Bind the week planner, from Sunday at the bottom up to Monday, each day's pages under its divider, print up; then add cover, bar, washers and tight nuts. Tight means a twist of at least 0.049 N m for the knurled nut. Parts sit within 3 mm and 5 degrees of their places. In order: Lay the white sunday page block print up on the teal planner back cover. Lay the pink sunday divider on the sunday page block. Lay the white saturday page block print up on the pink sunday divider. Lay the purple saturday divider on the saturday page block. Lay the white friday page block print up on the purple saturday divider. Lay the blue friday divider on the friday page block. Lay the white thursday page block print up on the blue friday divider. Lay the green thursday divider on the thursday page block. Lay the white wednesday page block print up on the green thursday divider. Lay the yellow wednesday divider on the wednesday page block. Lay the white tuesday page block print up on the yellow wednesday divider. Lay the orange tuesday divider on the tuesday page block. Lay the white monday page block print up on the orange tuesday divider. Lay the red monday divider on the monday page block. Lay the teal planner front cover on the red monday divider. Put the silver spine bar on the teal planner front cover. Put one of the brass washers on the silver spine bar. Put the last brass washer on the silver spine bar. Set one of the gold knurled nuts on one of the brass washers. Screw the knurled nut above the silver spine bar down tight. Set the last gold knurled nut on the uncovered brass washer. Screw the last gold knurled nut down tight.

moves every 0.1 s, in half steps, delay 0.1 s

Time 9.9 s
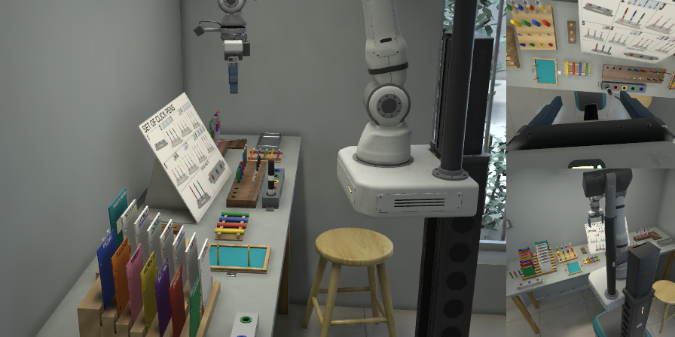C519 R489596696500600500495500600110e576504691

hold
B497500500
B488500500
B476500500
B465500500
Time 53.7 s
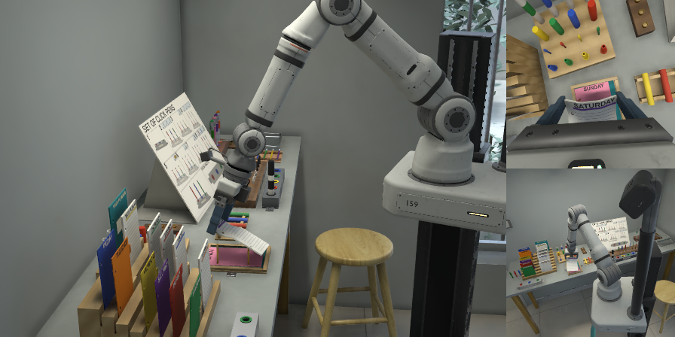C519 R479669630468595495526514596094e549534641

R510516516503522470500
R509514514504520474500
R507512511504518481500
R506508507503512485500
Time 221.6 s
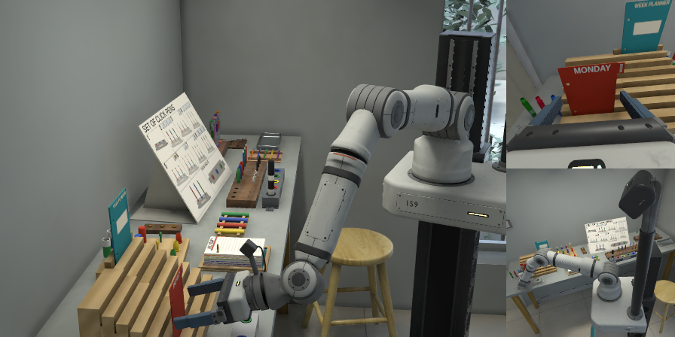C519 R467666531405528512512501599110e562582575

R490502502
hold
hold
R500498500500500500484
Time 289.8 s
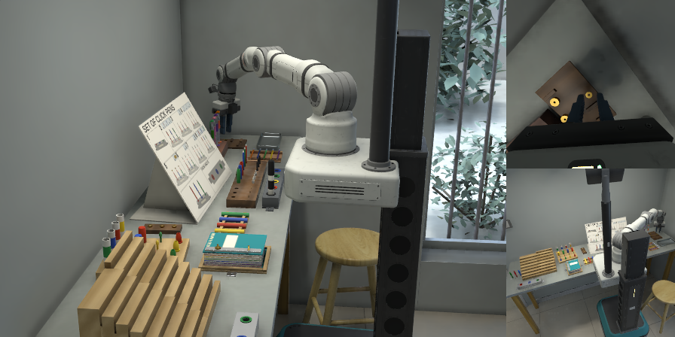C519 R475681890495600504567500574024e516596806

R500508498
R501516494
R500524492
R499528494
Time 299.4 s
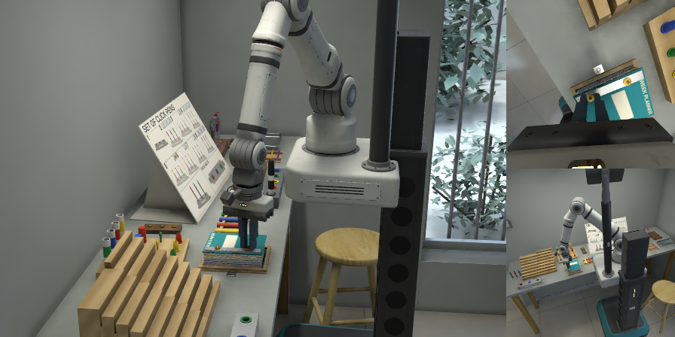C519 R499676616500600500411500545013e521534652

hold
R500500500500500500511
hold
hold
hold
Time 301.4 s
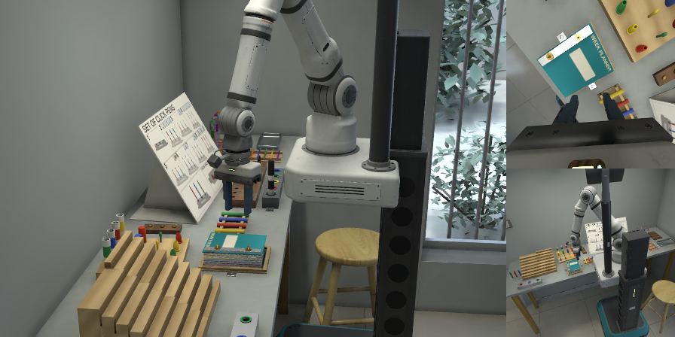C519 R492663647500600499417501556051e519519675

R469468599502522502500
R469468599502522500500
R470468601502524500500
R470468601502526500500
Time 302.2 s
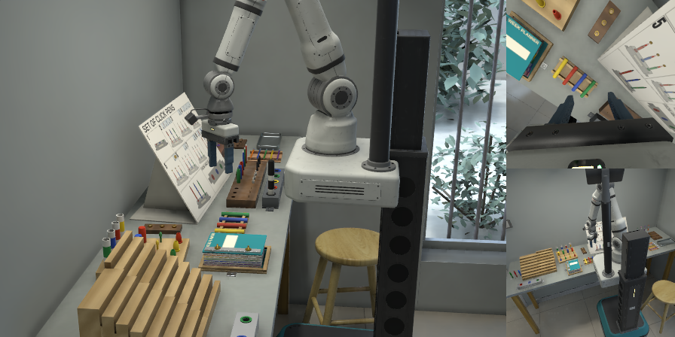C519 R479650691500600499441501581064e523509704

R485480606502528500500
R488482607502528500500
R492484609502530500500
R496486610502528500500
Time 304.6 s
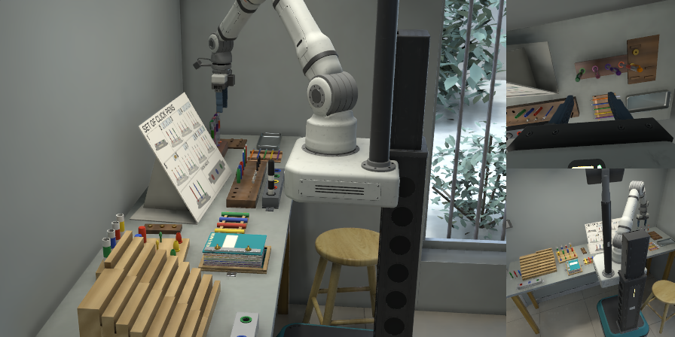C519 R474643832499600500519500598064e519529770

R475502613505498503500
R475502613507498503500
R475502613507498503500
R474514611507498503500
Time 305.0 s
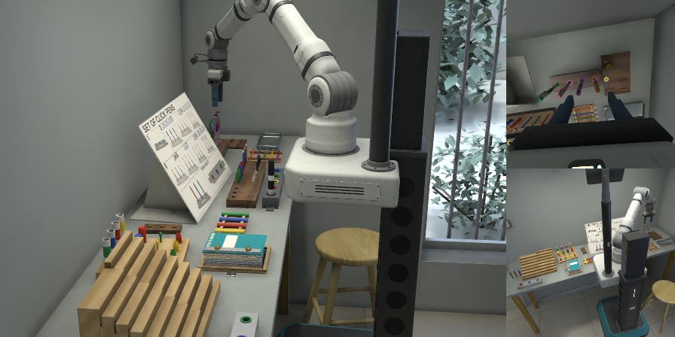C519 R469643856498600503518497598064e515543783

R476532602504496501500
R482560574502494500500
R488586546500492500500
R494602520498494498500
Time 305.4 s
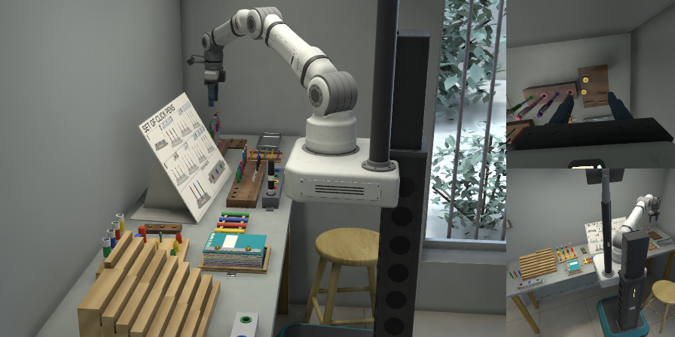C519 R464650877497600505515495599064e511566796

R498606502495498497500
R499598494493500495500
R500580492495500497500
R503556493498500498500
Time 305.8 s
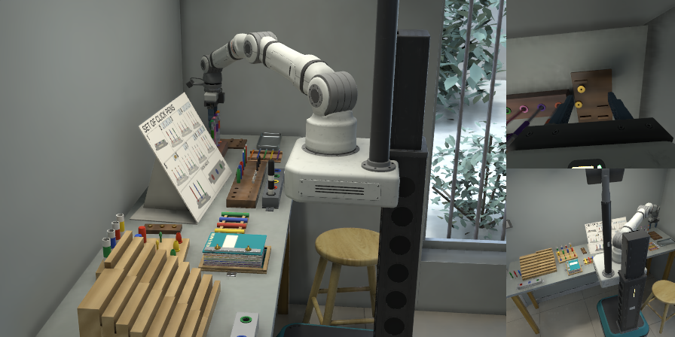C519 R464672879499600501512499599064e509586801

R505532495
R503516497
hold
hold
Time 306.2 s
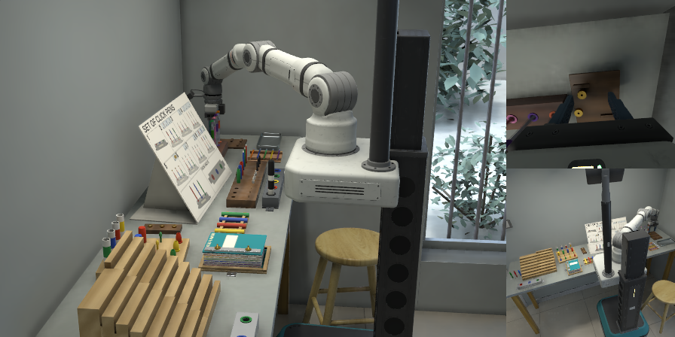C519 R464681878500600500512500599064e508591801

hold
hold
R500506500
R502514500
R503522497
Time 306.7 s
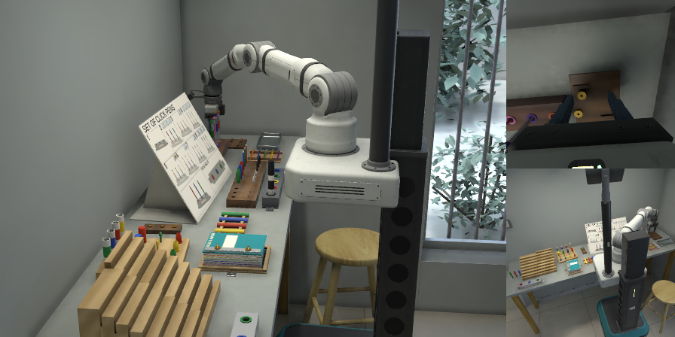C519 R464682878500600500512500599064e508591801

R503524497
R502522500
R500518502
hold
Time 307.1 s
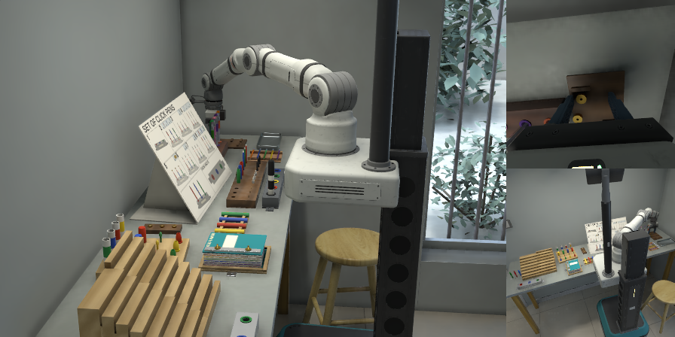C519 R465687877500600500512500599064e508594802

hold
R500500500500500500495
hold
hold
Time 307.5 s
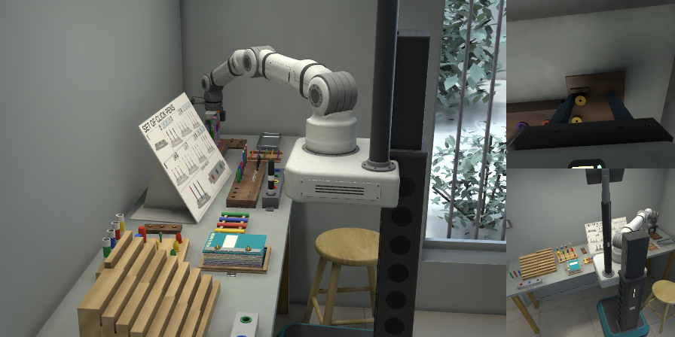C519 R465687878500600500512500599061e508595802

R500498498500500500495
hold
R500500500500500500495
hold
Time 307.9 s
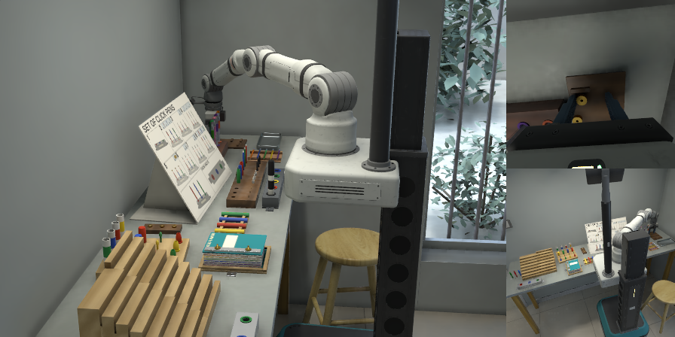C519 R465687877500600500512500599050e508595802

R500500500500500500495
hold
R500500500500500500495
hold
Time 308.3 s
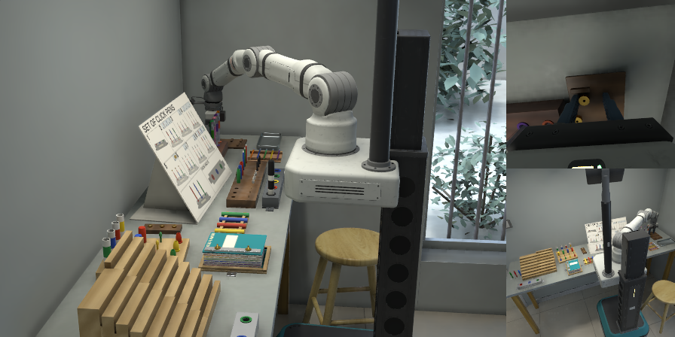C519 R465687877500600500512500599040e508595802

R500500500500500500495
hold
R500498500500500500495
hold
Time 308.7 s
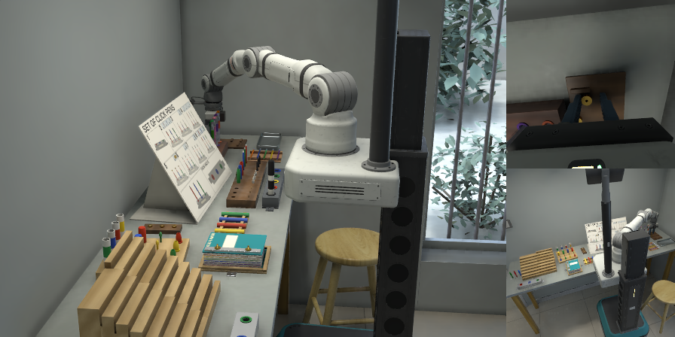C519 R465687877500600500512500599030e508596802

R502500500500500500495
hold
R500500500500500500495
hold
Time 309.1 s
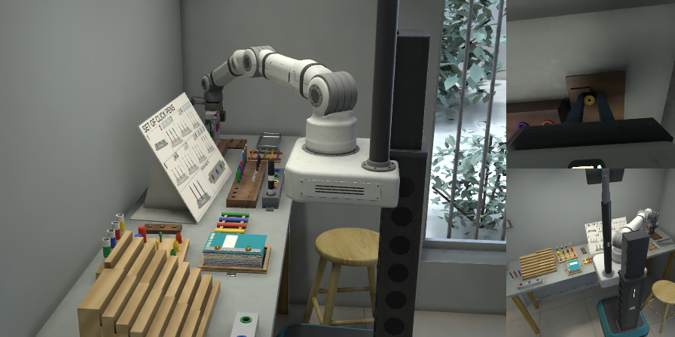C519 R465687877500600500512500599020e508595802

R500500500500500500495
hold
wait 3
R500488500
R500474500
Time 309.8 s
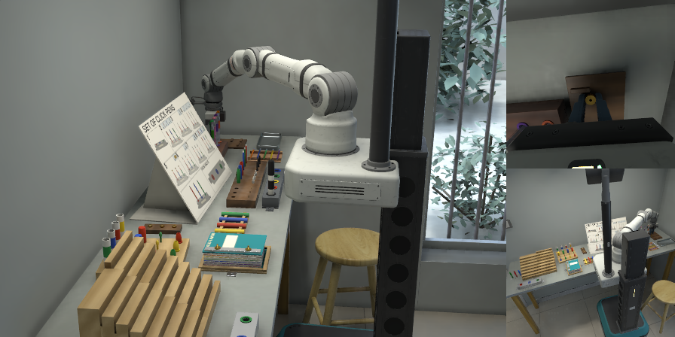C519 R465687877500600500512500599019e508596802

R498454502
R497438505500498500500
R497422507502490502500
R498410509507482503500
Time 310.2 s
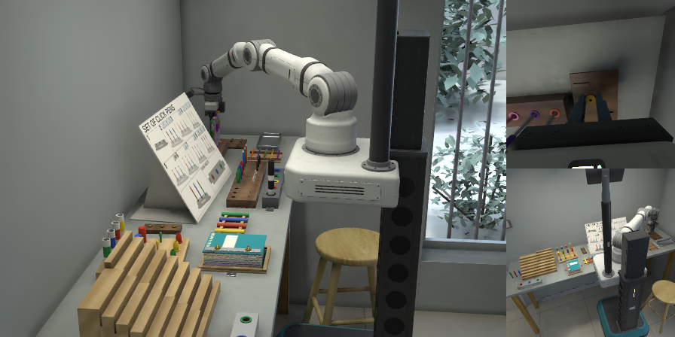C519 R464677878500600500511500599019e508590801

R499400506507474503500
R500398500507468503500
R503404487507464503500
R509414469504462501500
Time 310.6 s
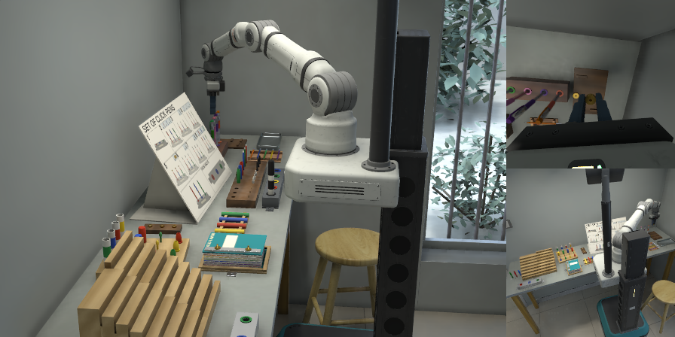C519 R464656879497600506490494599019e510574798

R515436441502462498500
R518460418499462496500
R521480403497462495500
R521492397495462495500
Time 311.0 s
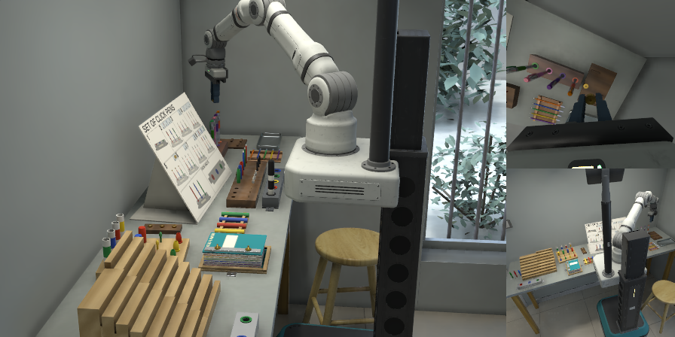C519 R467644865496600506462493592019e514552789

R523498394495462495500
R523498394495462497500
R523498394495462497500
R523498396497462497500
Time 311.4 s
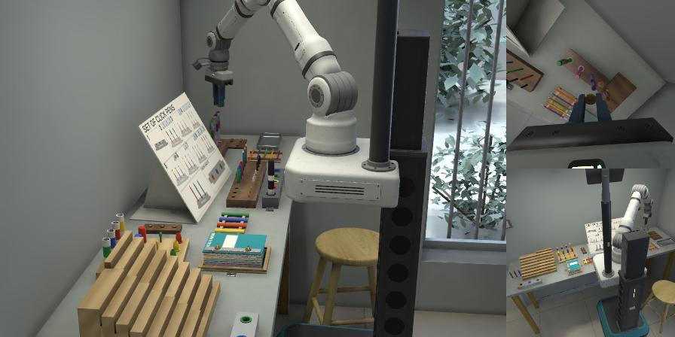C519 R472643843498600503437497578019e517536777

R521498397497462497500
R521498397495462497500
R519498397495460497500
R518500397498460498500
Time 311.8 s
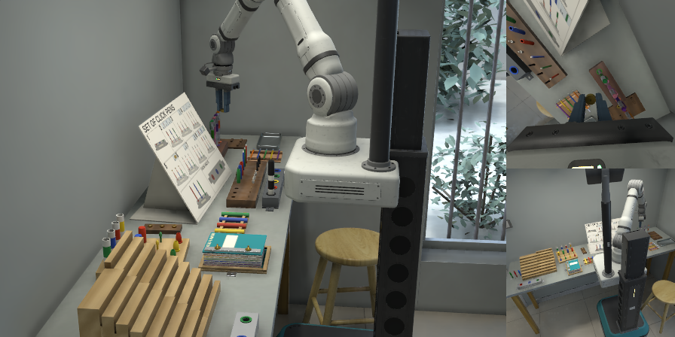C519 R477643820500600500418500557019e520525765

R512498399500462500500
R510498399500462500500
R506498400498462500500
R504500401498462500500
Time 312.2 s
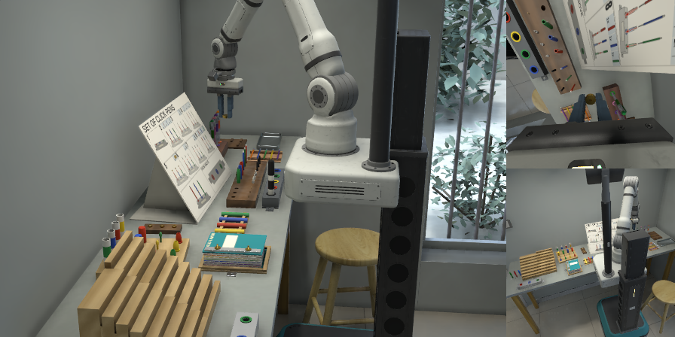C519 R479643798500600500405500530019e523517753

R502500401500462500500
R500500402500462500500
R498498400498462500500
R496498400498462498500
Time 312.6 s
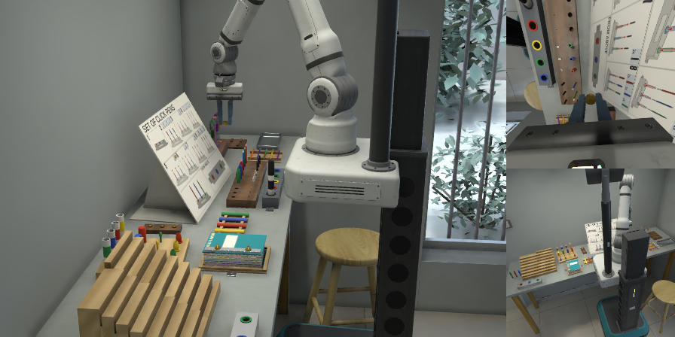C519 R480642777500600501400500502019e526512741

R492500401498462500500
R490500402498462500500
R488498402500462500500
R487500400500462500500
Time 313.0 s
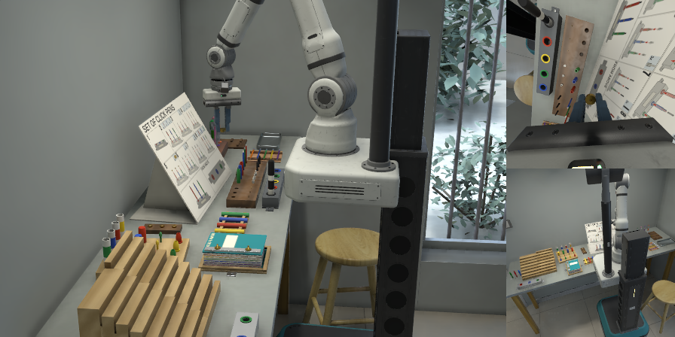C519 R478642755500600500404500474019e527509731

R487502400498462500500
R488502402498462500500
R490504402498462500500
R490506402498462500500
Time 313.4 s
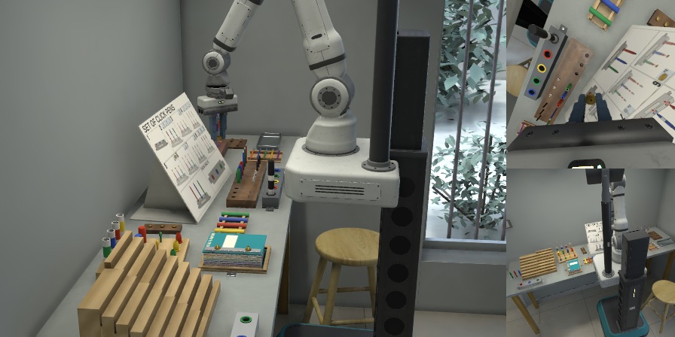C519 R476643734500600501415500447019e528508723

R492510401498462500500
R494512401498462500500
R496514400498462500500
R496518400498460500500
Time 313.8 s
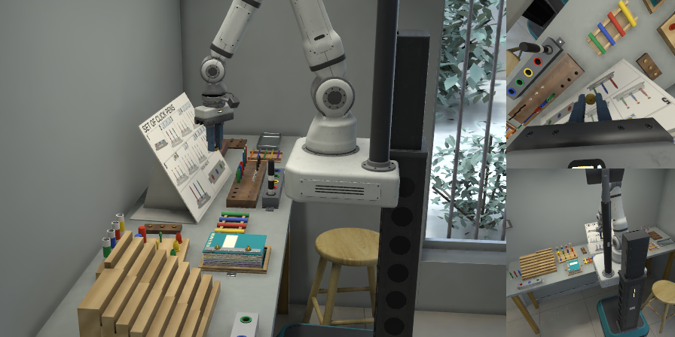C519 R474645713500600500433500425019e526508715

R498520402498460498500
R500522403500462498500
R502526403500462500500
R502528403498462500500
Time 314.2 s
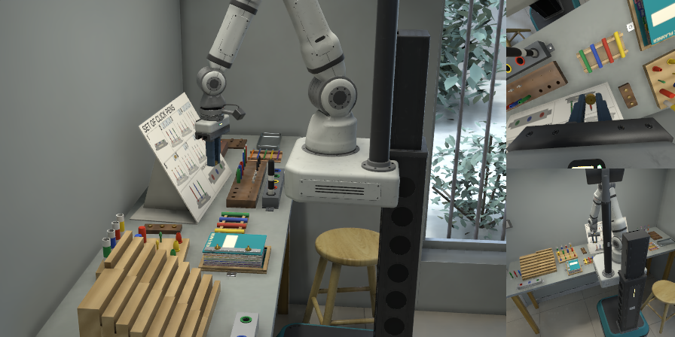C519 R475650692501600501458501409019e521510706

R505530405498462500500
R505532405498462500500
R505532405498462500500
R507534404498462500500
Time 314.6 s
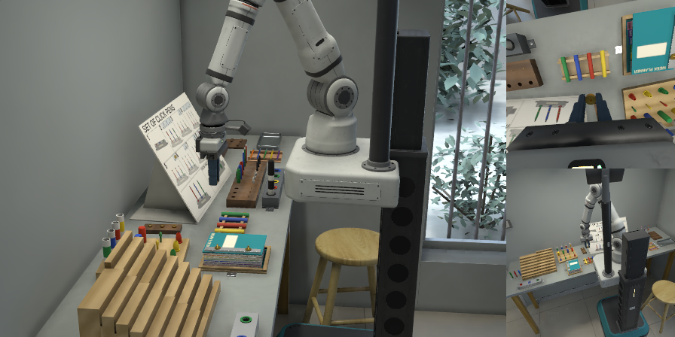C519 R476656671500600501486501401019e516514694

R507534404498462500500
R507532404498462500500
R509532404500462498500
R511530403500462498500
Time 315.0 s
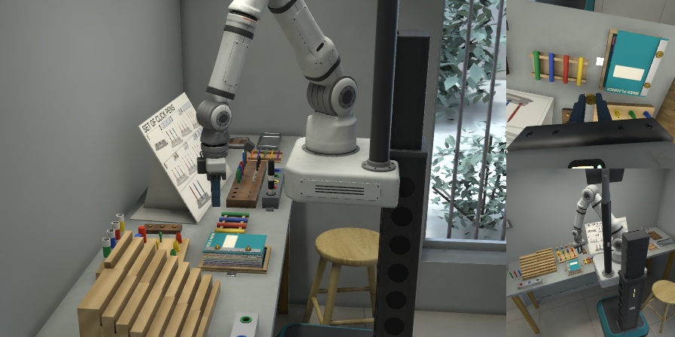C519 R478663651500600500514500401019e512521680

R513526405498462500500
R514522409498462500500
R515516421498462500500
R511512434498464500500
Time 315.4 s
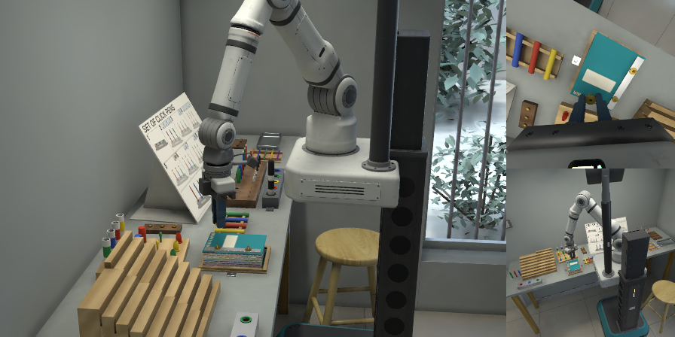C519 R481669631500600500542500409019e512528666

R508508453500468500500
R506504472500476500500
R503502487500486500500
hold
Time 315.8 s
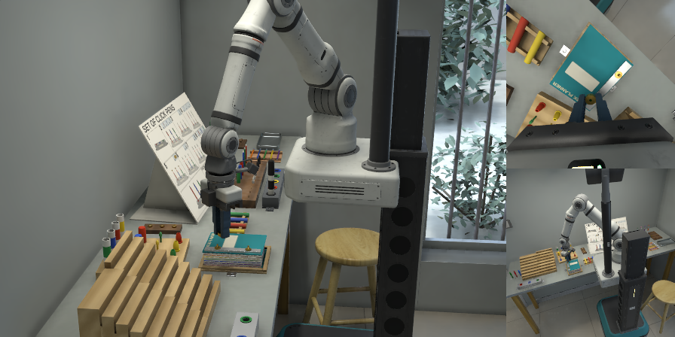C519 R483670622500600500560500420019e513532660

hold
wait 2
R495500495
R489502488
R486504483
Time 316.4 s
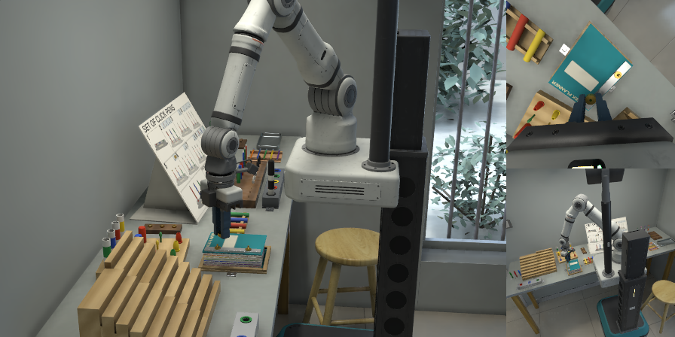C519 R483670622500600500561500421019e513532660

R485506481
R491508486
R496510493
R500510498
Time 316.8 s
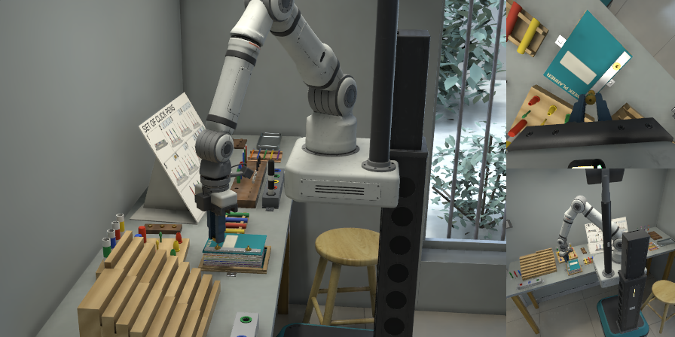C519 R480672618500600500561500421019e512535658

R500510500
R500512500
R500512500
hold
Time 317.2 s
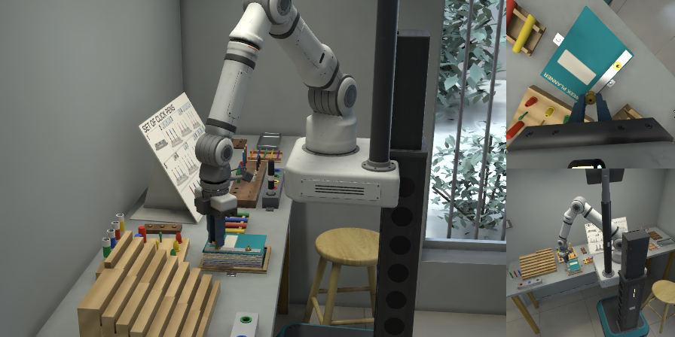C519 R480674618500600500561500421019e511536657

R500510502
hold
hold
R500506502500546500490
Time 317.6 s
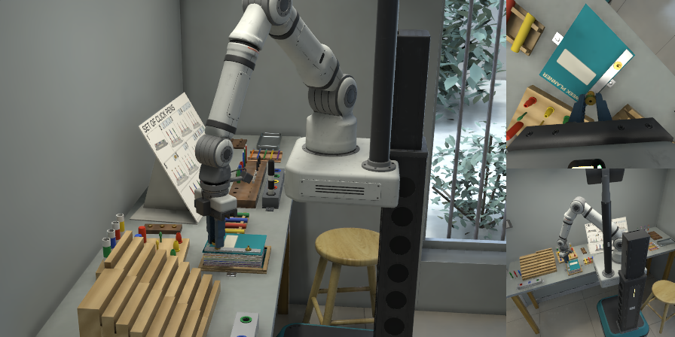C519 R480674618500600500561500421019e511536656

R500506502500592500500
R500506502500610500500
R500506500500612500500
R502506498500614500500
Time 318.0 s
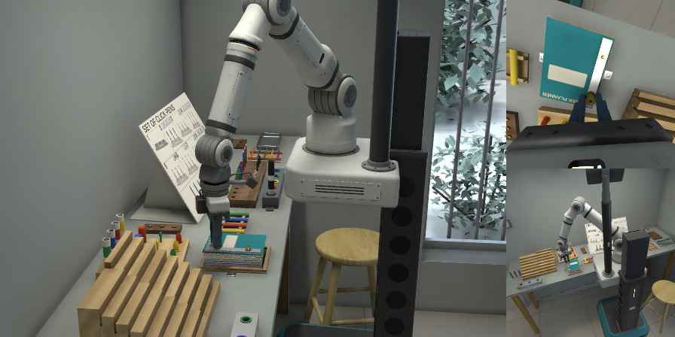C519 R480674618500600500513500401019e511536656

R502506498500614500500
R500504498500614500500
R498500498498612500500
R498500498498612500500
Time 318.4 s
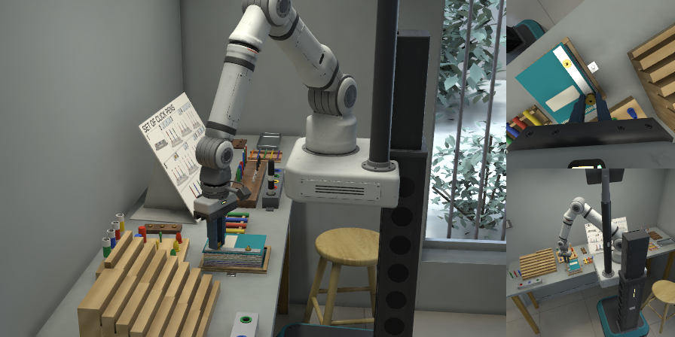C519 R480675618500600500434500424019e511537656

R498498498500612500500
R498498498500612500500
R496500499500612502500
R495500497498612502500
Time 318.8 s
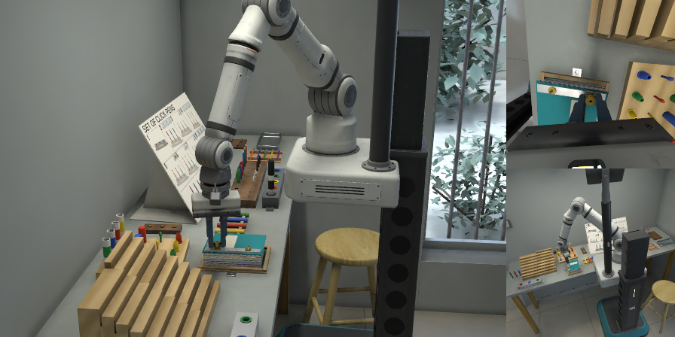C519 R480675618501600500400501497019e510537656

R495500497498612500500
R495498497498612500500
R496498499500612502500
R496498499500612502500
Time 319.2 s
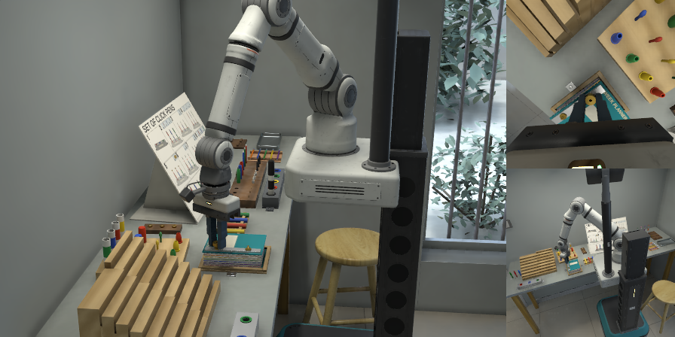C519 R480675618501600500431501572019e510537656

R496500499500612502500
R494498499498612502500
R494498499498612502500
R494500499498612500500
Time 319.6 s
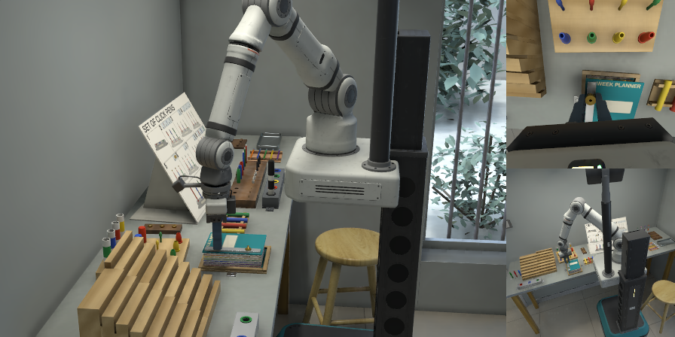C519 R480675618500600500506500600019e511537656

R496500501500612500500
R496500501500612502500
R496498501500612502500
R494498501500612502500
